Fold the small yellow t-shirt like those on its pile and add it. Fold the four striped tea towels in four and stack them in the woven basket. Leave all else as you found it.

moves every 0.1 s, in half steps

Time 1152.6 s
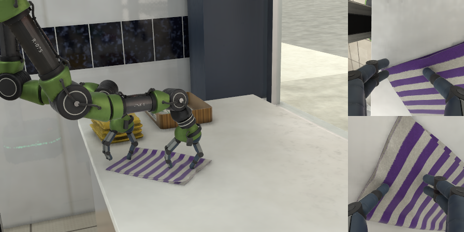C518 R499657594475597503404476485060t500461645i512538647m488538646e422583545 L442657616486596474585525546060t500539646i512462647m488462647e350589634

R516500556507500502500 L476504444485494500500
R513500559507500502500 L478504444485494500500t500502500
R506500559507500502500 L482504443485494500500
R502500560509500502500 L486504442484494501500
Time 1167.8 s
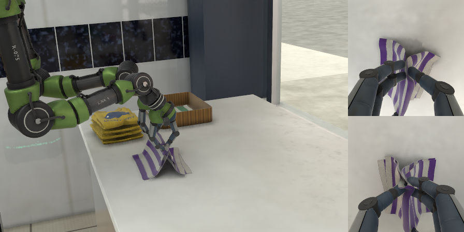C518 R485637589501600506404502472001t500492643i512510644m488511646e398589531 L474637627503600495595499533001t500511645i512490646m488495646e369589632

R498438499501502496500 L498438499501498496500
R498440501 L498438501501498498500
R500440500501502496500 L498438501501498498500
R500438500 L500438500501498496500
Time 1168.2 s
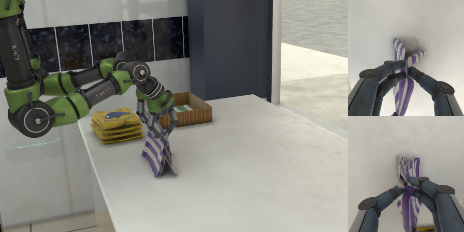C518 R485628589503600506404505473001t500492643i512510644m488511646e398589532 L474628627505600496594496534001t500511645i512490646m488495646e370589632

R498438501501502496500 L500438500503498495500
R498440499 L498442499
R498456499501502498500 L498456499501498498500
hold
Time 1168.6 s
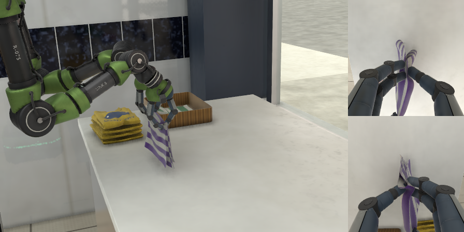C518 R486619589505600507404507474001t500492643i512510644m488511646e399589532 L474619627507600497594494535001t500511645i512490646m488495646e371589631

hold
hold
hold
hold
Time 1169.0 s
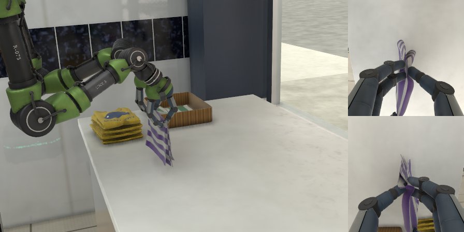C518 R486617589505600507404507474001t500492643i512510644m488511646e399589532 L474618627508600497593494535001t500511645i512490646m488495646e371589631

hold
hold
hold
hold
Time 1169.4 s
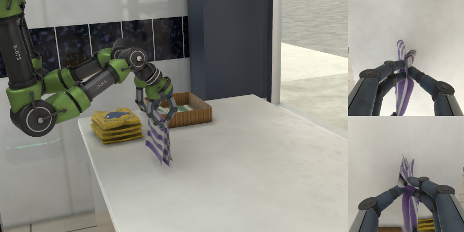C518 R486617589505600507404507474001t500492643i512510644m488511646e399589532 L474618627508600497593494535001t500511645i512490646m488495646e371589631

hold
hold
hold
hold
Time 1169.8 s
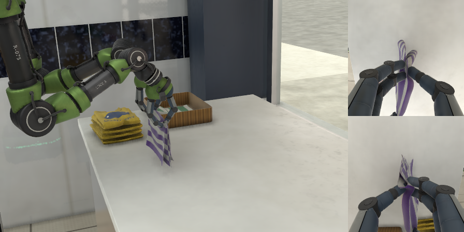C518 R486618589505600507404507474001t500492643i512510644m488511646e399589532 L474618627508600497593494535001t500511645i512490646m488495646e371589631

hold
hold
hold
hold
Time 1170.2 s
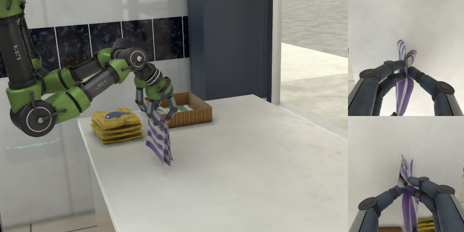C518 R486618589505600507404507474001t500492643i512510644m488511646e399589532 L474618627508600497593494535001t500511645i512490646m488495646e371589631

hold
hold
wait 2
R519478509502502493500 L519478509502498493500
R538456518503502489500 L540456516505498488500
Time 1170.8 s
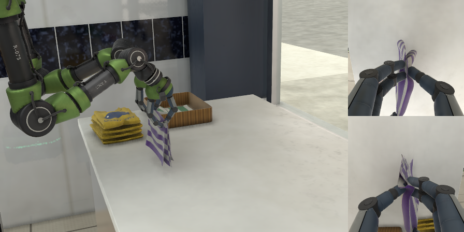C518 R486617590506600507404507474001t500492643i512510644m488511646e399589533 L474617627508600497593494535001t500511645i512490646m488495646e371589631

R557438525506504484500 L558436523505498482500
R564430528505504482500 L565430525505498482500
R566428527507504481500 L566428527505496480500
R566428527507504479500 L566428527507496479500
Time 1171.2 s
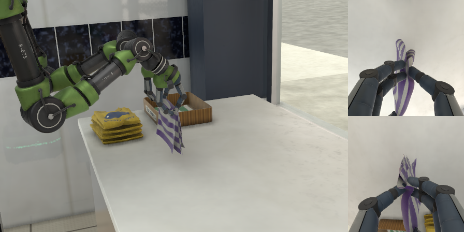C518 R496607594514598510404516477001t500493643i512510644m488511646e406588537 L484607631517599500592484536001t500511645i512491646m488495646e378588631

R568430528507504481500 L568432528507496479500
R570436528507504481500 L572436527507498481500
R575442531505502482500 L575442531505498482500
R580448531506502484500 L580448531506498484500
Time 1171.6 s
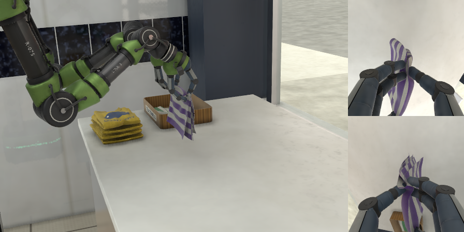C518 R507597598524596513406526479001t500493643i512510644m488511646e413586542 L496597635527596503589474537001t500511645i512491645m488495646e387586631

R584450532506500484500 L582452533504498484500
R586452532506500484500 L584454532506500484500
R584454532504500484500 L584454532506500484500
R584454532504502484500 L584454532506500484500
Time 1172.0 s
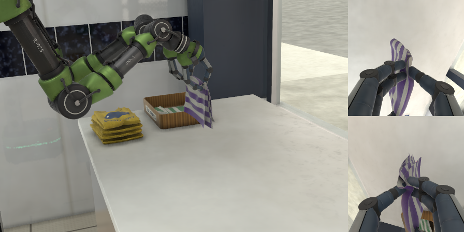C518 R521590604532594515408534480000t500493643i512510644m488511646e422582548 L509590640535594506587466536001t500511645i512491645m488495646e397582632

R584454532506502484500 L584454532504498484500
R584454532506502484500 L584454532504498484500
R583454530506500484500 L584454532504500484500
R579456530504500484500 L580456531506500484500
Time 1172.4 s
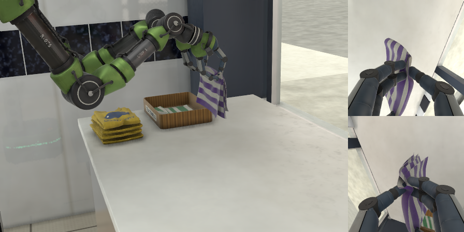C518 R534583609539590517411542482000t500493643i512510644m488511647e431577553 L523583645542590508583458536001t500511645i512491645m488495646e406577633

R556466522503500489500 L557466523
R530478512
hold
R500494500501500498500 L500494500
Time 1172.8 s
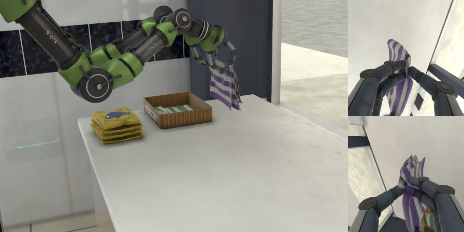C518 R542579612543588518413546482000t500493643i512510644m488511647e436574555 L531580649546588510581454535001t500511645i512491645m488495646e411574634

hold
hold
hold
hold
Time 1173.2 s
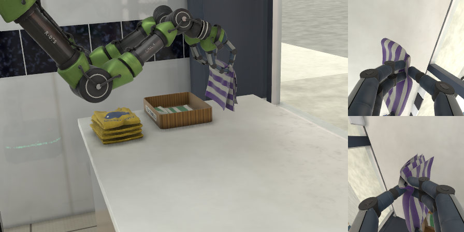C518 R542579611544588519413547482000t500493643i512510644m488511647e436574555 L531579648546588510581453535001t500511645i512491645m488495646e411574634

hold
B500504500
B500512500
B500521500
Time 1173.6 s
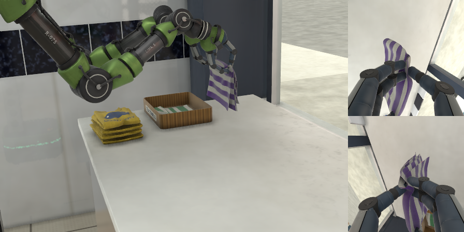C518 R542579612543588519413547483000t500493643i512510644m488511647e435574557 L530579649546588510581453535001t500511645i512491645m488495646e411574636

B500529501
B500537501
B500545501
B500551501
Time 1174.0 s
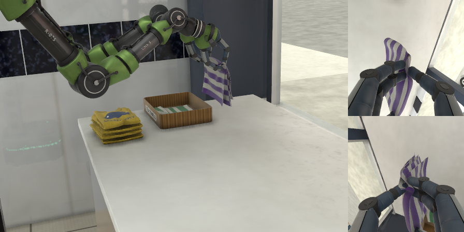C518 R537579628543588519413547482000t500493643i512510644m488511647e431574572 L526579665546588510581453535001t500511645i512491645m488495646e406574650

B500556501
B500561501
B499565501
B499568502
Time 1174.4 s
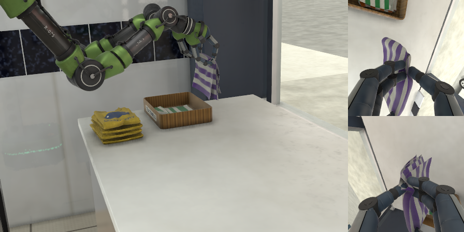C518 R530579652543588519413547482000t500493643i512510644m488511647e423574596 L518579689546588510581453536001t500511645i512491645m488495646e399574674

B500570502
B500570501
B500569501
B500568501
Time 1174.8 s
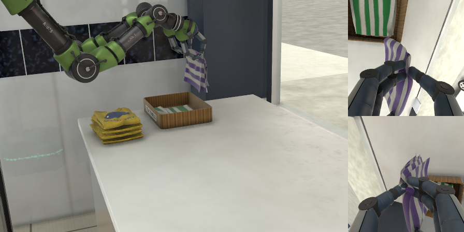C518 R520579681543588519413547482000t500493643i512510644m488511647e415574624 L509579718546588510581454536001t500511645i512491645m488495646e390574702

B500566502
B500561501
B500556501
B500551501
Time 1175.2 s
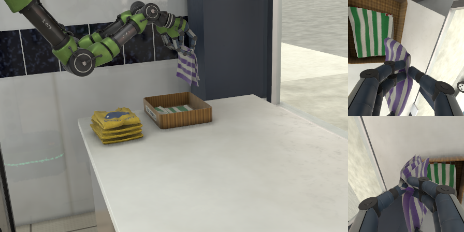C518 R512579707543588519414547481000t500493643i512510644m488511647e407574649 L501579744546588510581453536001t500511645i512491645m488495646e382574727

B499544501
B500537501
B500529501
R500498494 B500521500
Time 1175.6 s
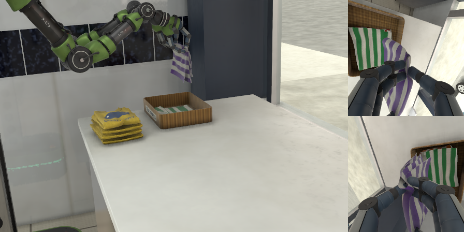C518 R507579723543588519414547481000t500493643i512510644m488511647e402574664 L495579760546588510581453537001t500511645i512491645m488495646e377574743

B500512500
hold
hold
hold
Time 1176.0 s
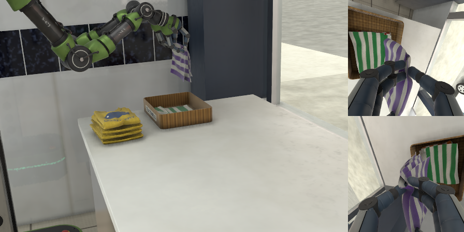C518 R507579726543588519414547481000t500493643i512510644m488511647e401574667 L495579762546588511581454537001t500511645i512491645m488495646e376574746

hold
hold
hold
R496500501 L496500501
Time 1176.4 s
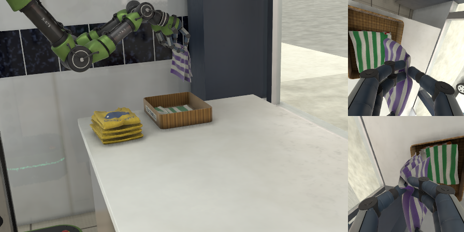C518 R507579725543588519414547481000t500493643i512510644m488511647e401574667 L495579762546588511581453537001t500511645i512491645m488495646e376574746

R498510499e502510501 L498510499e504510501
R499528496e502528501 L499528496e504528501
R499548496e502546501 L499548498e502546501
R498564499e500556500 L498564499e500556500
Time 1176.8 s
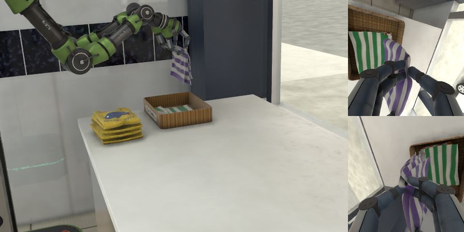C518 R507583725543588519414547481000t500493643i512510644m488511647e401577667 L495583762546588511581453537001t500511645i512491645m488495646e376577746

R498566501e500558500 L498566501e500558500
R498564501e500558500 L496564501e500558500
R498560501e502556501 L496560501e502558501
R498556499e502556501 L496558499e502556501
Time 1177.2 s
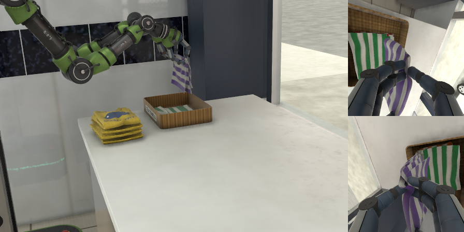C518 R507593725543588519414547481000t500493643i512510644m488511647e401586667 L495593762546588511581454537001t500511645i512491645m488495646e375587746

R498554499e502556501 L498554499e504556501
R498544499e505554503 L498546499e506554500
R498530499e507540504 Le509540502
hold
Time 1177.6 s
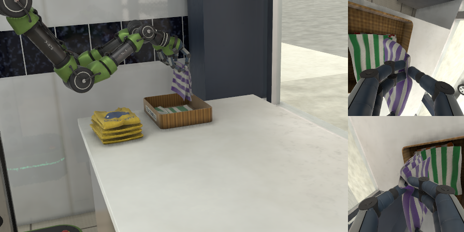C518 R507601725543588519414547481000t500493643i512510644m488511647e401595667 L495601762546588511581454537001t500511645i512491645m488495646e375595746

hold
L498500499
hold
hold
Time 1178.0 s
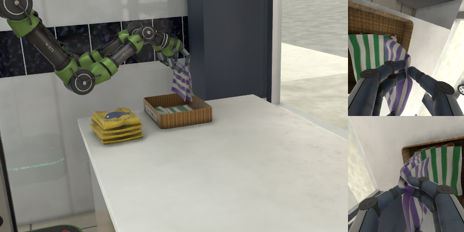C518 R507602725543588519414547481000t500493643i512510644m488511647e401596667 L495602762546588511581453537001t500511645i512491645m488495646e376597746

hold
hold
hold
R516498506501500498500 L516500506501500498500
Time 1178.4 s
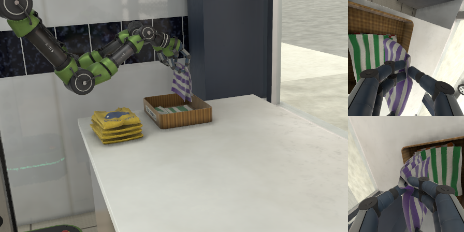C518 R507602725543588519414547481000t500493643i512510644m488511647e401596667 L495602762546588511581453537001t500511645i512491645m488495646e376597746

R534500511501500496500 L534500511501500496500
R552502514502502493500 L550502515502500493500
R559504517502502493500 L557502517502500493500
R561502518502502493500 L559504519502500493500
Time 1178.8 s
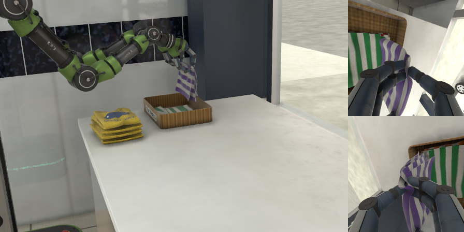C518 R515603728546587520415549482000t500493643i512510644m488511647e405593669 L503602764548587511579451536001t500511645i512491645m488495646e380594746

R559502519502500493500 L559502519502500491500
R559500517504500491500 L557502519502500491500
R559502517 L557504517502500491500
R557508517502502493500 L557506517502500493500
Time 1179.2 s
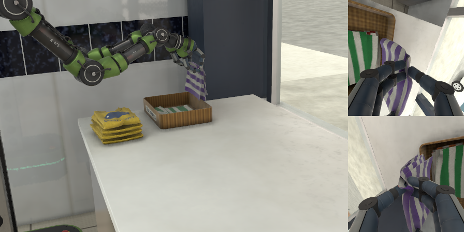C518 R525603730549585521417552483000t500493643i512510644m488511647e410589671 L512603767552585512577448536001t500511645i512491645m488495646e385589748

R557514517502502493500 L557514517502500493500
R555520518502500493500 L555518518502500493500
R553524518502500493500 L553522518502500493500
R552524516 L551524517
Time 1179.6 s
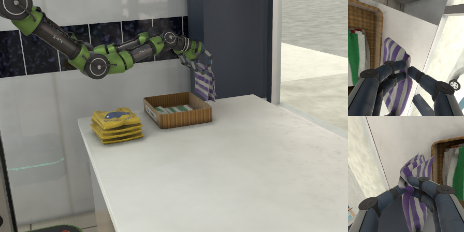C518 R534606734552583521418555484000t500494642i512510644m488511647e416583674 L521606770554583513576445535001t500511645i512491645m488495646e391584749

R548526515503500495500 L548528515503500495500
R532536510501500498500 L532536510
R514548504 L514548504499500498500
R499556498500500500500 L498558501
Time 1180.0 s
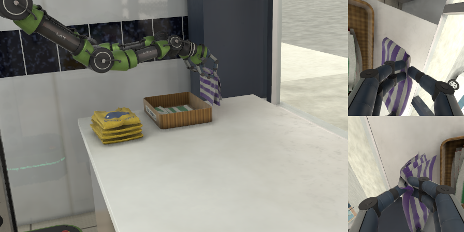C518 R539613735553582522419556484000t500494642i512510644m488511647e420577676 L527613772555582514575444535000t500511645i512491645m488495646e396579750

R491558496 L491556498499500502500
R491542496499500502500 L491542498
R493524498 L493524498
hold
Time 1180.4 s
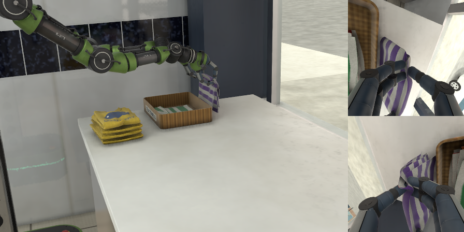C518 R538619735552583521418555484000t500494642i512510644m488511647e420577676 L526619772554583513576445535000t500511645i512491645m488495646e396579750

R497500497500500500500
hold
hold
hold
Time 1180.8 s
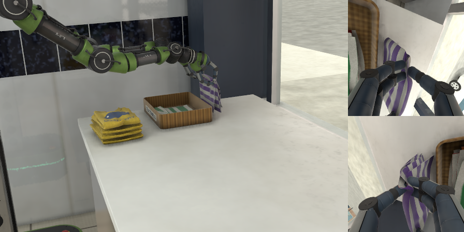C518 R538619735552583521418555484000t500494642i512510644m488511647e420577676 L526620771554583513576445535000t500511645i512491645m488495646e396579750

hold
L496496499
R495496497 L496494499
hold
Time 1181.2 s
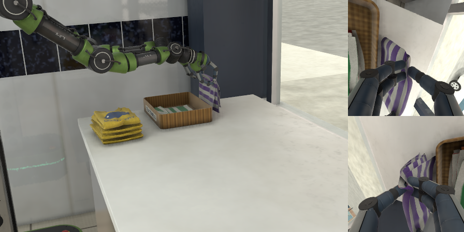C518 R538619735552583521418555484000t500494642i512510644m488511647e420578676 L526619771554583513576445535000t500511645i512491645m488495646e396579750

hold
hold
hold
hold
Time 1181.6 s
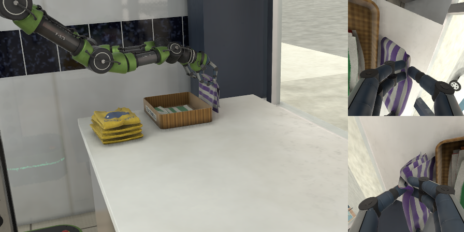C518 R538619735552583521418555484000t500494642i512510644m488511647e420578676 L526619771554583513576445535000t500511645i512491645m488495646e395579750

hold
hold
hold
hold
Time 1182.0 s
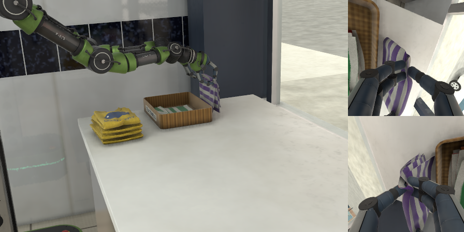C518 R538619735552583521418555484000t500494642i512510644m488511647e420578676 L526619771554583513576445535000t500511645i512491645m488495646e395579750

R484504494 L484504494
R472514489499500502500 L473514491499502502500
R463522486499500504500 L461522488499502504500
R458522485497500505500 L457524489500500506500
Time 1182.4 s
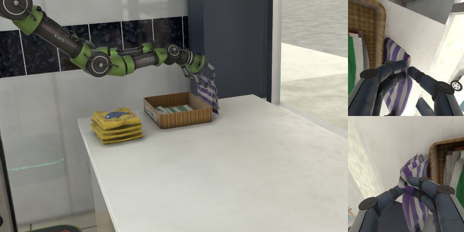C518 R535622734551584521417554484000t500494642i512510644m488511647e418581675 L522622770553584512577446535000t500511645i512491645m488495646e393582749

R458524485498498507500 L457524487498500507500
R458526485 L457524487
R459526487498500507500 L457526487497500505500
R458526485498500507500 L457526487497500505500
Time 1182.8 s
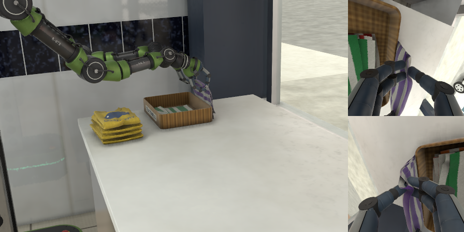C518 R529626731548586520416551483000t500494642i512510644m488511647e413586672 L516626768551585511578449536001t500511645i512491645m488495646e388587749

R456522485498500507500 L457524487498500507500
R456522485498500507500 L455522488498502509500
R454520486496500509500 L456520485497502511500
R456520485496500509500 L454520486497502511500
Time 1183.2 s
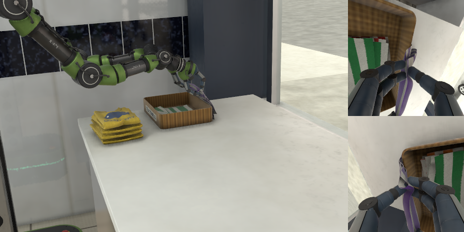C518 R522630729544588519414547482000t500494642i512510644m488511647e409591670 L509630766547588510581453536001t500511645i512491645m488495646e383591748

R454520486497498511500 L456520485497500511500
R456520485497498511500 L454520486497500511500
R454520484497498511500t500517491 L454518486496500509500
R456518483497500511500 L454520484496500509500
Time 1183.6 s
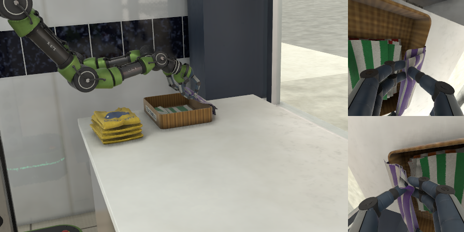C518 R515633727539590518411542480000t500494642i512510644m488511647e405594668 L503633764542590508583458537001t500511645i512491645m488495646e379595747

R454518484495500512500 L454520486497500511500
R456518485495500512500 L456520485496500514500
R456520485496500514500 L456518485496502514500
R456520485496500514500 L456520485496502516500
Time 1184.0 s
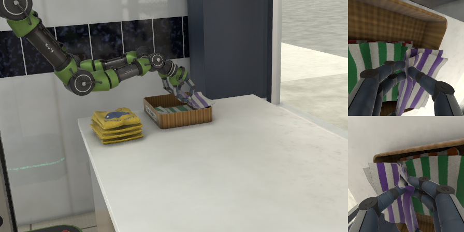C518 R508636725533593516409535480000t500494642i512511644m488511647e401597666 L496636762536593506586465537000t500511645i512491646m488495646e375597746

R456520485494498516500 L454520486496502516500
R456520485494498516500 L457518487494500516500
R456520485494498516500 L457520487494500516500
R456520485494500516500 L456520485494500516500
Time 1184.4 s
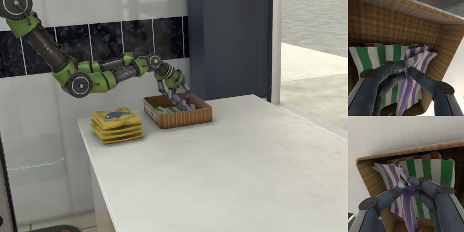C518 R502640723525596513406527478000t500494642i512511644m488511647e399598665 L489640760528596504589473538000t500511645i512491646m488495646e372599746

R456520485494500516500 L456522485494502516500
R456520485494500516500 L456520485494502516500
R456520485494498516500 L457520487494502516500
R459518487494498516500 L457520487494500516500
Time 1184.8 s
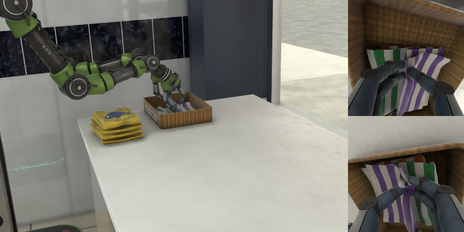C518 R495643721516598510404518477000t500494642i512511644m488511647e397600664 L483643758520598500591482537000t500510645i512491646m488495646e370600746

R470514490 L468514490497500513500
R481508493498500509500
hold
Ri500489495
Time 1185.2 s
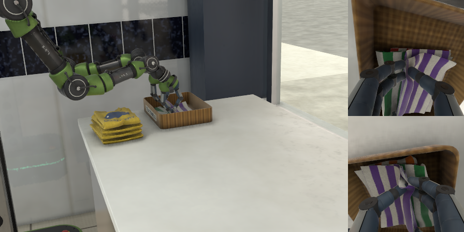C518 R492645720512599509404513477000t500494642i512511644m488511647e396600663 L479645757515599500592486538000t500510645i512491646m488495646e369601746

R498498499500500500500
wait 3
R500500500
L500500500
hold
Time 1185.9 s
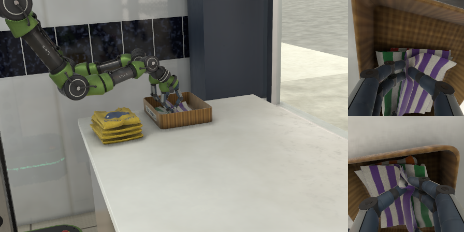C518 R492645720512599509404514476000t500494642i512511644m488511647e396600663 L480645757515599500592486538000t500510645i512491646m488495646e369601746

hold
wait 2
R494502500 L493502498
R489506499 L491506496498500501500
R487508497499500502500 L486508496
